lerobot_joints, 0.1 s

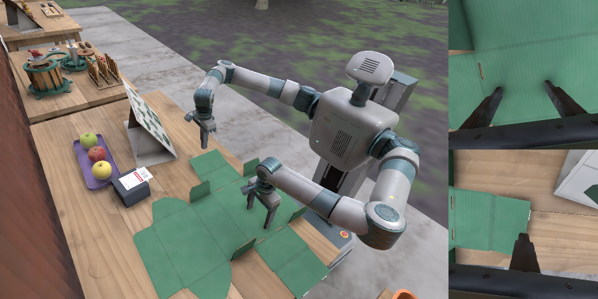R joints 105 55 -96 102 -81 95 -133, 585 -352 85, 0 0 -100, 0 -100 0, 0. L joints 96 23 -94 101 95 -87 78, 579 54 15, 0 0 -100, 0 -100 0, 95. Torso joints 512. Base. Camera 1055 444 868, -45 -61 -66, -83 56 5
{"right_j1.pos": 104.6, "right_j2.pos": 55.4, "right_j3.pos": -95.7, "right_j4.pos": 102.3, "right_j5.pos": -80.6, "right_j6.pos": 94.6, "right_j7.pos": -133.1, "right_grip.pos": 0, "left_j1.pos": 96.2, "left_j2.pos": 23.0, "left_j3.pos": -94.5, "left_j4.pos": 101.1, "left_j5.pos": 95.0, "left_j6.pos": -86.8, "left_j7.pos": 77.6, "left_grip.pos": 74, "t1.pos": 511.7, "forward.pos": 0.0, "left.pos": 0.0, "turn_left.pos": 0.0}

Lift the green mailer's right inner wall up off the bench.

{"right_j1.pos": 99.5, "right_j2.pos": 58.3, "right_j3.pos": -97.1, "right_j4.pos": 102.3, "right_j5.pos": -84.9, "right_j6.pos": 89.9, "right_j7.pos": -136.3, "right_grip.pos": 0, "left_j1.pos": 94.8, "left_j2.pos": 23.1, "left_j3.pos": -95.4, "left_j4.pos": 101.2, "left_j5.pos": 93.5, "left_j6.pos": -85.6, "left_j7.pos": 77.2, "left_grip.pos": 75, "t1.pos": 510.5, "forward.pos": 0.0, "left.pos": 0.0, "turn_left.pos": 0.0}
